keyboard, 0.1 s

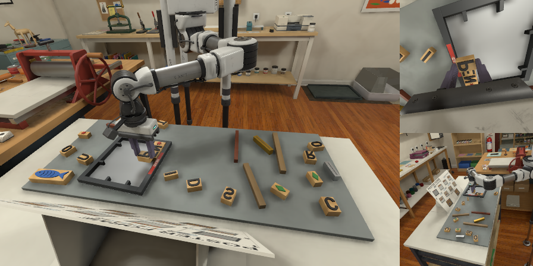R -192 398 448, 0 100 0, -97 0 25, 41. Base. Camera 469, -2 59 81, 100 4 0

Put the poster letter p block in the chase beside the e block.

> d1 f5 x8
